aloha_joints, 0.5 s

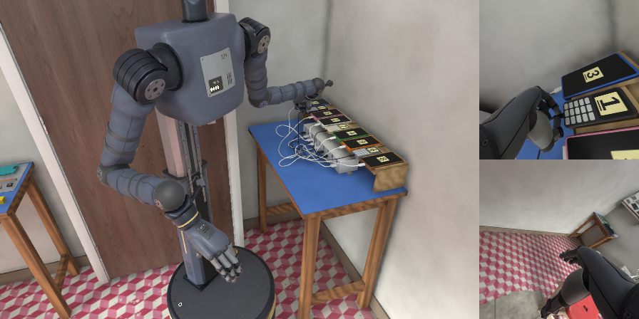R joints -28 13 17 131 28 -71 -14, 339 -302 169, 0 0 -100, 99 17 0, 96, tips 15 -12 123, 21 106 124, 4 106 125, -13 107 122, -28 104 102. L joints -19 24 65 76 -12 -90 97, 16 726 102, -1 9 -100, 94 -34 -4, 0, tips 13 -38 105, 19 -54 108, 7 -45 63, -10 -43 56, -22 -42 51. Torso joints 887. Base. Camera 752 -673 830, -55 64 -54, 78 62 -5
[-0.326, 0.425, 1.132, 1.328, -0.215, -1.573, 1.699, 0.00, 0.013, -0.038, 0.105, 0.019, -0.054, 0.108, 0.007, -0.045, 0.063, -0.010, -0.043, 0.056, -0.022, -0.042, 0.051, -0.482, 0.230, 0.295, 2.294, 0.497, -1.232, -0.241, 1.00, 0.015, -0.012, 0.123, 0.021, 0.106, 0.124, 0.004, 0.106, 0.125, -0.013, 0.107, 0.122, -0.028, 0.104, 0.102, 0.887, 0.000, 0.000, 0.000]

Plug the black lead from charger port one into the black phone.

[-0.350, 0.397, 1.145, 1.379, -0.197, -1.567, 1.675, 0.00, 0.013, -0.035, 0.106, 0.019, -0.057, 0.108, 0.007, -0.044, 0.064, -0.010, -0.043, 0.056, -0.021, -0.041, 0.052, -0.484, 0.231, 0.298, 2.294, 0.500, -1.230, -0.242, 1.00, 0.015, -0.012, 0.123, 0.021, 0.106, 0.124, 0.004, 0.106, 0.125, -0.013, 0.107, 0.122, -0.028, 0.104, 0.102, 0.887, 0.000, 0.000, -0.001]
